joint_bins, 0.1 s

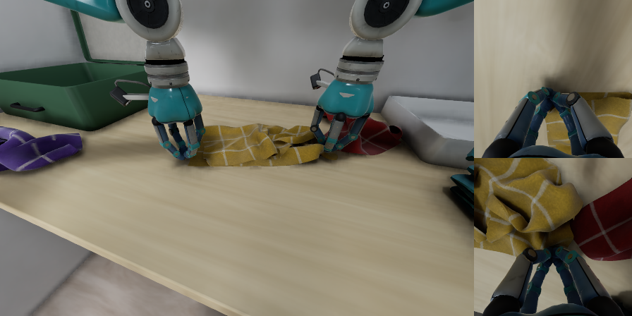R joints 86 47 -94 97 -89 68 3, 470 -175 826, 1 0 -100, -45 -89 -1, 0, tips 0 -6 122, 4 0 123, 0 5 122, -6 0 122. L joints 85 40 -89 99 -94 72 122, 440 115 824, 0 0 -100, 70 71 1, 0, tips 0 2 122, 8 0 125, 0 -9 119, -10 0 120. Torso joints 404. Base. Head 2 36. Camera 165 3 1011, 81 3 -59, 4 -100 0

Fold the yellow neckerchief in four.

130 129 129 129 130 130 128 1 128 128 128 128 128 128 128 128 128 128 128 128 130 129 129 129 130 130 128 9 128 131 130 133 128 130 128 127 130 127 128 130 128 128 128 128 128 128
